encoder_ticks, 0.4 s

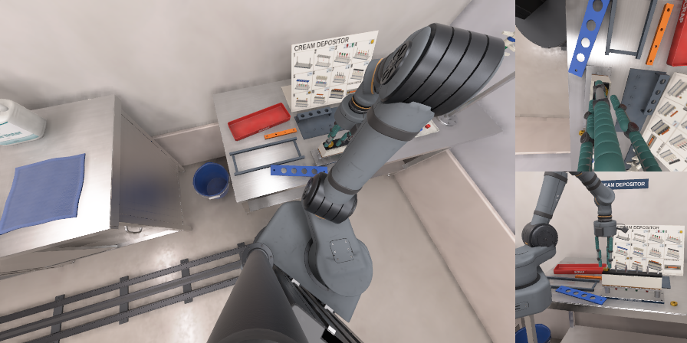R joints -46 35 16 120 -13 51 167, 463 172 161, 0 0 -100, -18 98 0, 39. Torso joints 738. Base. Camera -15 201 766, 29 21 -93, 59 -81 0
1523,2445,2233,3417,1899,2623,3952,39,738,0,0,2048

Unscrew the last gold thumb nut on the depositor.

1517,2455,2262,3430,1913,2574,3974,16,738,0,0,2048
